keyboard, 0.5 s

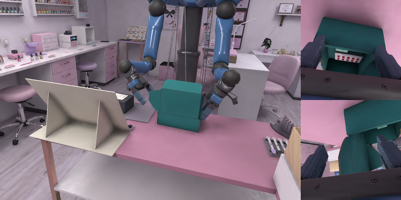R 10 422 1018, 61 65 -46, 60 0 80, 94. L 293 464 962, -41 90 14, -32 1 -95, 94. Base. Camera 546, 1 39 92, 100 -4 0

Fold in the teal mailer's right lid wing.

R> d43 w11 k1 l2 B 0 0 -0.1
